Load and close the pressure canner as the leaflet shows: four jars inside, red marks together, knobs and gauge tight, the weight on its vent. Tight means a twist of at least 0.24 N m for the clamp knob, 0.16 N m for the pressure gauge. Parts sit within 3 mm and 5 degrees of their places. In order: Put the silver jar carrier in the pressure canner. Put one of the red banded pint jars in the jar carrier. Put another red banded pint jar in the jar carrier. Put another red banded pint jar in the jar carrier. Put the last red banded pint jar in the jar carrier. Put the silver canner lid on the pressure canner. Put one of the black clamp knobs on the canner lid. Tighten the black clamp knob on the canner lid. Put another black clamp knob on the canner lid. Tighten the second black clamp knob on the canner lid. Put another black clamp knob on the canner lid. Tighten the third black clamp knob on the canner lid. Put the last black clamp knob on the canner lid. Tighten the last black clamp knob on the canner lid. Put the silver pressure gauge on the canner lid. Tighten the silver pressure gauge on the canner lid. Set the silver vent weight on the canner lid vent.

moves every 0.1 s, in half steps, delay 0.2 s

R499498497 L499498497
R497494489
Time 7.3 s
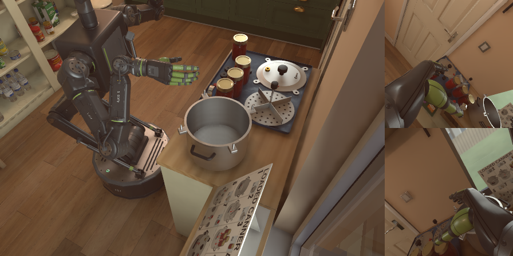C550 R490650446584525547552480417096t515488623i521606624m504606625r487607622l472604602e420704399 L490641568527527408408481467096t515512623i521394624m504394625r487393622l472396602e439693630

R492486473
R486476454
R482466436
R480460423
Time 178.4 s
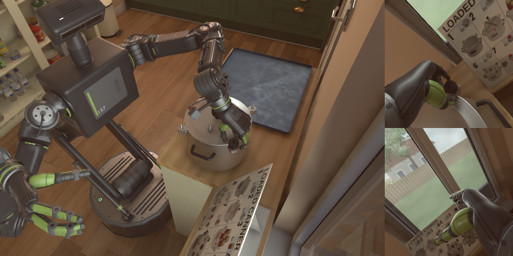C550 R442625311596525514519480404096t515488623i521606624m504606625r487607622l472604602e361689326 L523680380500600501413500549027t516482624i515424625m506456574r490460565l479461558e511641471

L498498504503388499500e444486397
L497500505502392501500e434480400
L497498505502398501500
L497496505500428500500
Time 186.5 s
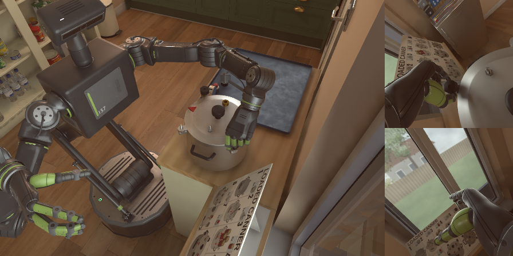C550 R442625311596525514519480404096t515488623i521606624m504606625r487607622l472604602e361689326 L524680380501600500562500578017t515475624i515431625m506455563r490458556l478458551e511653462

hold
hold
L496498503501500498500t502491498i501507498
L496496503501494498500t500499500i500501500
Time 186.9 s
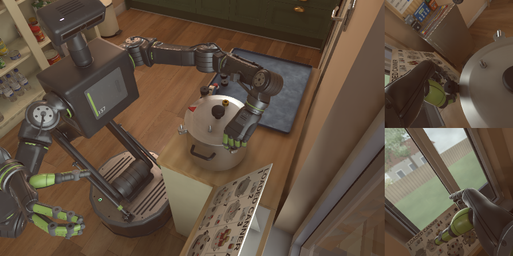C550 R442625311596525514519480404096t515488623i521606624m504606625r487607622l472604602e361689326 L523680379500600500574500568018t514476624i515432624m506455563r490458556l478458551e508652456

L496496503501472498500t500502500i500498500
L498498504501446498500t500503500i500495500
L499498506501422498500e527500581
L502496505500408500500i500498500
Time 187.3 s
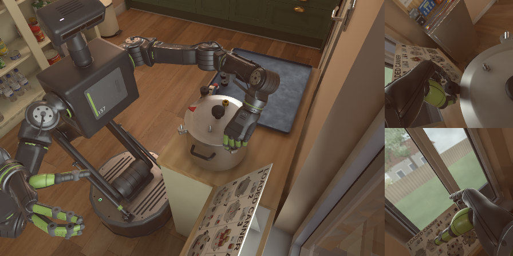C550 R442625311596525514519480404096t515488623i521606624m504606625r487607622l472604602e361689326 L523680379501600500568500574021t514479624i515432624m506455563r490458556l478458551e510652459

L500496504498404499500t501501500m500500501
L499498502498402499500i500499501m500501505r500502503l500501501e502464547
L499496502497404501500i500498501m500500506r500502506l501502505
L501496503497404501500t500501500i500497500m500500506r500501505l500501504
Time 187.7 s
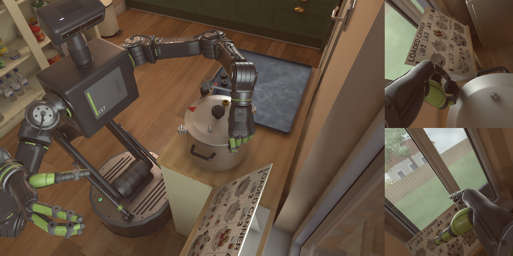C550 R442625311596525514520480404096t515488623i521606624m504606625r487607622l472604602e361689326 L523680380501600501501499600025t515481624i515428624m506455564r490458556l478458551e514651475

L501498503500402500500i500498500m500500506l500501503
L499496502500396500500m500501505r500500502l501502503e477452454
L499496502500392500500
L499496502500390500500r500500502l501501502
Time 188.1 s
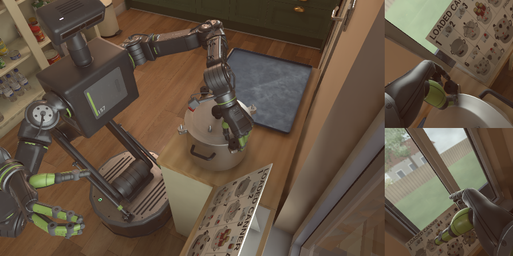C550 R442625311596525514519480404096t515488623i521606624m504606625r487607622l472604602e361689326 L523680380501600501434499575027t515482624i515425625m506456572r490460562l478460555e512642477

L499498502500388500500r500500502l500500501e459476407
L498500504502388501500r500500502l500499501
L498498504502390501500r500500502
L497500505504392502500l500499501e438504396
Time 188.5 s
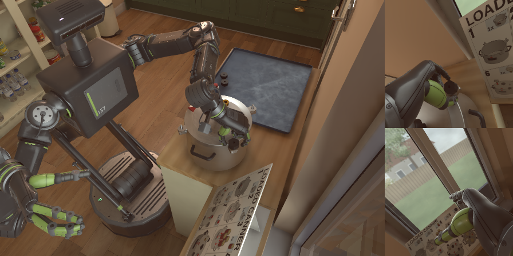C550 R442625311596525514519481404096t515488623i521606624m504606625r487607622l472604602e361689326 L524680380500600501400500503027t515482624i515424625m506457574r490460564l479462558e505634461

L497500505504402500500
L495496504503440499500
hold
hold
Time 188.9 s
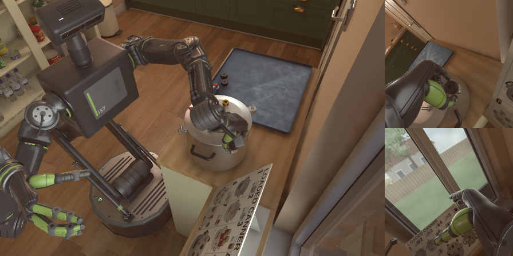C550 R442625311596525514519481404096t515488623i521606624m504606625r487607622l472604602e361689326 L523680380500600502424501435027t515482624i515424625m506457574r490460566l478461559e494635440

hold
L498500504t500495500i499505500
L499502502t500488500i500511500
L500502504i500512500
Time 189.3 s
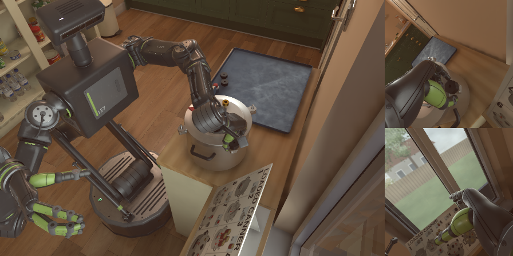C550 R442625312596525514519480404096t515488623i521606624m504606625r487607622l472604602e361689326 L523680380499600503427501432026t515482624i515424625m506457574r490460566l478461559e492637438

L500500504500506500500t500496500i500505500
L501498503497528501500t501496498i501506498m500500499r500500499e511478526
L499498502497554501500t501489497i502512496m500500497r500500497l501500497
L499498502500580500500t501485496i503516495
